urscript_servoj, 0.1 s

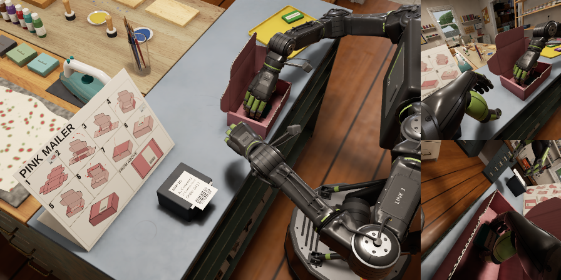R joints 53 33 -60 105 67 -68 -21, 456 -36 880, 13 -4 -99, 20 98 -1, 62, tips 16 8 124, 21 86 125, 4 85 126, -12 84 121, -28 85 110. L joints 73 76 -77 115 110 -35 -1, 448 200 994, -2 -49 -87, -83 50 -26, 52, tips 15 -14 124, 21 -80 126, 4 -81 126, -12 -81 122, -28 -83 109. Torso joints 409. Base. Camera 341 941 1955, 18 -59 -79, -96 -28 -1
servoj([0.9334, 0.5679, -1.0400, 1.8348, 1.1743, -1.1900, -0.3637]) # right
rq_move(90) # right
set_thumb([0.016, 0.008, 0.124]) # right
set_index([0.021, 0.086, 0.125]) # right
set_middle([0.004, 0.085, 0.126]) # right
set_ring([-0.012, 0.084, 0.121]) # right
set_little([-0.028, 0.085, 0.110]) # right
servoj([1.2706, 1.3303, -1.3471, 2.0073, 1.9200, -0.6081, -0.0202]) # left
rq_move(117) # left
set_thumb([0.015, -0.014, 0.124]) # left
set_index([0.021, -0.080, 0.126]) # left
set_middle([0.004, -0.081, 0.126]) # left
set_ring([-0.012, -0.081, 0.122]) # left
set_little([-0.028, -0.083, 0.109]) # left
set_torso([0.409])
set_base([0.000, 0.000, 0.0000])

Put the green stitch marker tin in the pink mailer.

servoj([0.9344, 0.5684, -1.0394, 1.8349, 1.1753, -1.1911, -0.3636]) # right
rq_move(84) # right
set_thumb([0.016, 0.006, 0.124]) # right
set_middle([0.004, 0.086, 0.126]) # right
set_ring([-0.012, 0.086, 0.121]) # right
set_little([-0.028, 0.088, 0.109]) # right
set_thumb([0.015, -0.014, 0.125]) # left
set_middle([0.004, -0.080, 0.126]) # left
set_base([0.000, 0.000, -0.0001])
